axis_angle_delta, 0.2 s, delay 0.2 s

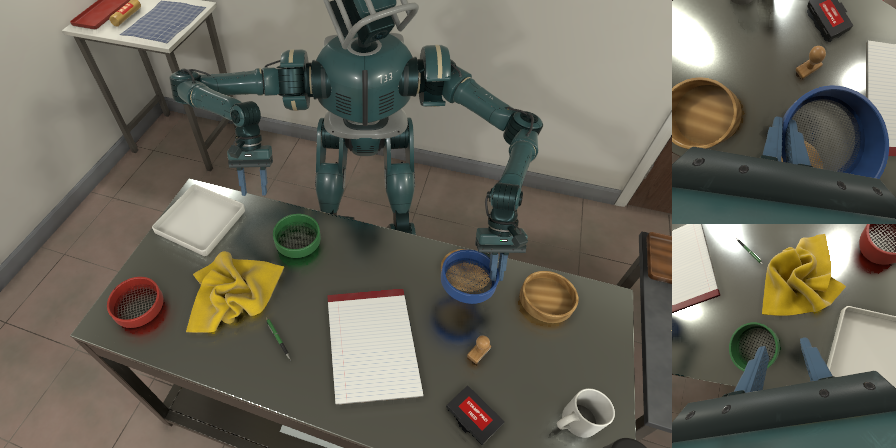R 430 -311 201, 46 0 -89, 0 -100 0, 45. L 663 320 124, 48 -1 -88, -4 -100 -1, 7. Base. Camera 1327 -27 1162, -63 -5 -78, -2 100 -5

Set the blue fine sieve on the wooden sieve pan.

right position: -0.1 0.0 0.1; rotation: 0.02 -1.00 0.10 0.2
left position: -0.1 0.0 0.1; rotation: -0.58 -0.81 -0.02 0.1; gripper: 0.0
base: 0.5 -0.3 0.9
